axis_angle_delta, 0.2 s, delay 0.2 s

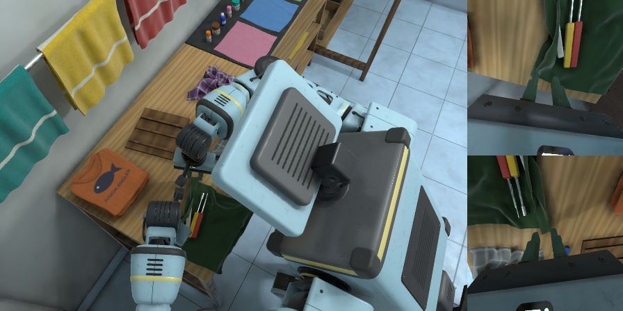R 528 10 847, 10 3 -100, 95 28 10, 23. L 502 204 848, 11 -2 -99, -99 9 -11, 26. Base. Camera 217 372 1811, 21 -43 -88, -91 -41 -2

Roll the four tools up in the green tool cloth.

right position: 0.0 0.0 -2.7; rotation: 0.08 -0.16 0.98 0.3
left position: 0.1 0.0 -2.8; rotation: 0.08 1.00 0.00 0.2
base: 0.0 0.0 0.0
